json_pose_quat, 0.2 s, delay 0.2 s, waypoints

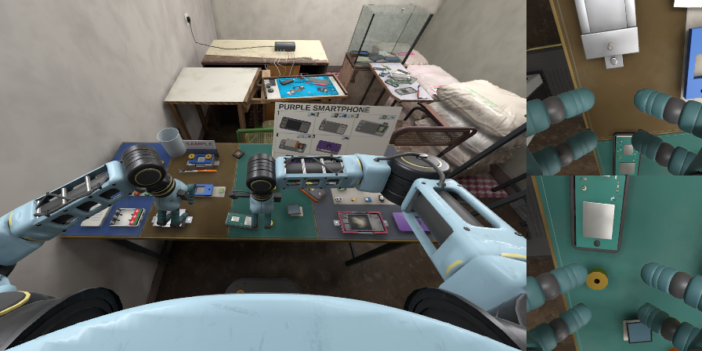R 356 4 54, 0 -1 -100, 100 -5 0, 35, tips 19 -26 110, 19 26 110, -19 26 110, -19 -26 111. L 347 244 90, 0 0 -100, 99 -16 0, 26, tips 19 21 109, 19 -21 109, -19 -21 109, -19 21 109. Base. Head 0 55. Camera 125 1 594, 57 0 -82, 0 -100 0
{"right": {"position": [0.356, 0.004, 0.054], "rotation": [0.004, 0.723, 0.690, -0.001], "gripper": 0.035, "thumb": [0.019, -0.026, 0.110], "index": [0.019, 0.026, 0.110], "middle": [-0.019, 0.026, 0.110], "ring": [-0.019, -0.026, 0.111]}, "left": {"position": [0.347, 0.244, 0.090], "rotation": [0.002, 0.761, 0.649, 0.000], "gripper": 0.026, "thumb": [0.019, 0.021, 0.109], "index": [0.019, -0.021, 0.109], "middle": [-0.019, -0.021, 0.109], "ring": [-0.019, 0.021, 0.109]}, "base": [0.000, 0.000, 0.000], "head": [0.000, 0.959]}

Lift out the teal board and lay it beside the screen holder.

{"right": {"position": [0.340, 0.028, 0.030], "rotation": [0.001, 0.758, 0.652, 0.001], "gripper": 0.036, "ring": [-0.019, -0.027, 0.111]}, "left": {"position": [0.348, 0.243, 0.090], "rotation": [0.000, 0.757, 0.653, -0.001], "gripper": 0.025, "index": [0.019, -0.022, 0.109], "middle": [-0.019, -0.022, 0.109], "ring": [-0.019, 0.022, 0.109]}, "head": [0.008, 0.961]}
